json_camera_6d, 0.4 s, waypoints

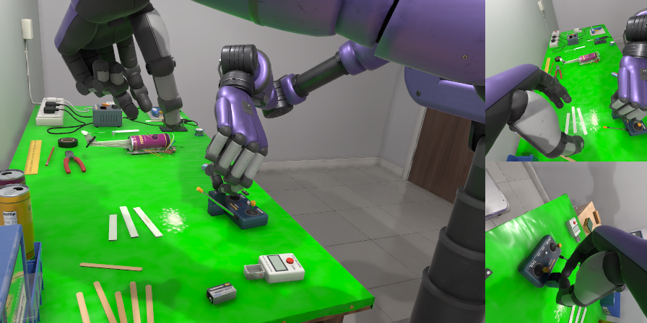R -58 66 917, -48 87 14, 48 39 -78, 0, tips 27 68 200, 32 94 199, 11 75 124, -17 70 111, -37 69 100. L -158 -92 663, 19 83 52, 66 28 -69, 91, tips 26 -24 217, 41 -141 219, 11 -141 219, -17 -71 115, -37 -68 104. Camera 443, 10 -94 -33
{"right": {"position": [-0.058, 0.066, 0.917], "rotation": [0.732, 0.307, 0.607, 0.483, 0.394, -0.782], "gripper": 0.000, "thumb": [0.027, 0.068, 0.200], "index": [0.032, 0.094, 0.199], "middle": [0.011, 0.075, 0.124], "ring": [-0.017, 0.070, 0.111], "little": [-0.037, 0.069, 0.100]}, "left": {"position": [-0.158, -0.092, 0.663], "rotation": [0.721, -0.484, 0.496, 0.665, 0.282, -0.692], "gripper": 0.091, "thumb": [0.026, -0.024, 0.217], "index": [0.041, -0.141, 0.219], "middle": [0.011, -0.141, 0.219], "ring": [-0.017, -0.071, 0.115], "little": [-0.037, -0.068, 0.104]}}

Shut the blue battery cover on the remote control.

{"right": {"position": [-0.041, 0.013, 0.900], "rotation": [0.728, 0.311, 0.611, 0.484, 0.397, -0.780], "gripper": 0.120, "thumb": [0.027, -0.017, 0.217], "index": [0.026, 0.183, 0.217], "middle": [0.011, 0.076, 0.130], "ring": [-0.017, 0.071, 0.115], "little": [-0.037, 0.069, 0.104]}, "left": {"position": [-0.157, -0.098, 0.661], "rotation": [0.723, -0.484, 0.494, 0.664, 0.286, -0.691], "gripper": 0.160, "thumb": [0.027, 0.010, 0.218], "index": [0.041, -0.178, 0.219], "middle": [0.011, -0.181, 0.219], "ring": [-0.017, -0.070, 0.115], "little": [-0.036, -0.069, 0.104]}}
